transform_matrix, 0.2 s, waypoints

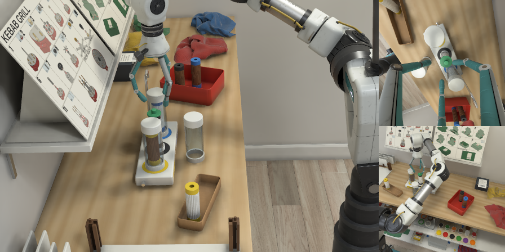R 616 -86 219, 1 0 -100, 60 -80 0, 65, tips 0 -39 199, 34 19 199, -34 19 199. Base. Camera 401 1331 1042, 8 -84 -54, -100 -6 -5
matrix: 0.799 0.602 0.005 0.616 0.602 -0.799 0.000 -0.086 0.004 0.003 -1.000 0.219; gripper: 0.065; thumb: 0.000 -0.039 0.199; index: 0.034 0.019 0.199; middle: -0.034 0.019 0.199
base: 0.000 0.000 0.000

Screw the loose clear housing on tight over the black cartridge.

matrix: 0.650 0.760 0.004 0.564 0.760 -0.650 0.002 -0.085 0.004 0.002 -1.000 0.209; gripper: 0.066; index: 0.034 0.020 0.199
